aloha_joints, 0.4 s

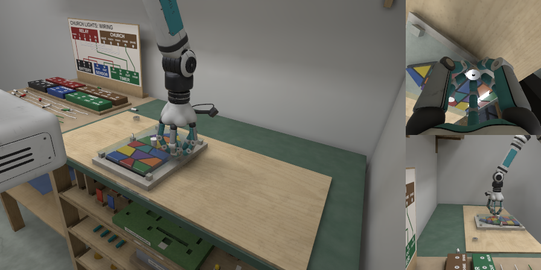R joints 1 40 114 0 26 -168, 528 -6 68, 0 0 -100, -97 23 0, 34, tips 0 -25 147, 24 -7 147, 15 20 146, -15 20 147, -24 -7 146. Torso joints 812. Base. Camera 20 -423 438, 75 49 -44, 57 -82 5
[0.016, 0.690, 1.997, 0.003, 0.457, -2.930, 0.21, 0.000, -0.025, 0.147, 0.024, -0.007, 0.147, 0.015, 0.020, 0.146, -0.015, 0.020, 0.147, -0.024, -0.007, 0.146, 0.812, 0.000, 0.000, 0.000]

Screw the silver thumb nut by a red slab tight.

[0.015, 0.690, 1.995, 0.001, 0.460, -2.849, 0.15, 0.000, -0.018, 0.147, 0.019, -0.006, 0.147, 0.011, 0.015, 0.146, -0.012, 0.016, 0.147, -0.017, -0.005, 0.146, 0.812, 0.000, 0.000, 0.000]
